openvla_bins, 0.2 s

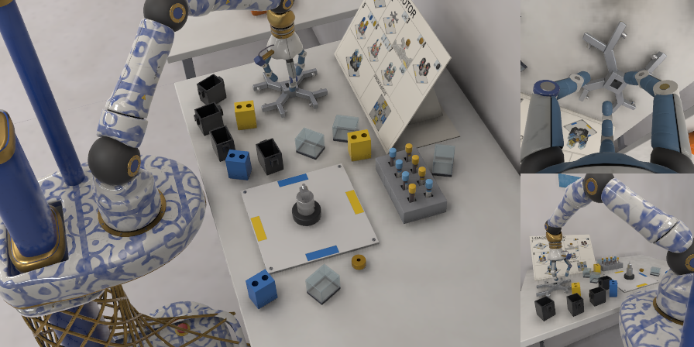R 73 -250 2120, 11 68 72, -26 -68 69, 56, tips 0 -37 147, 31 18 146, -31 18 146. Base. Camera 2358, -11 -68 -73

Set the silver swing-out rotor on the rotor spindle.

131 131 142 128 128 128 102 128 128 128 128 128 128 128 128 128 128 128 128
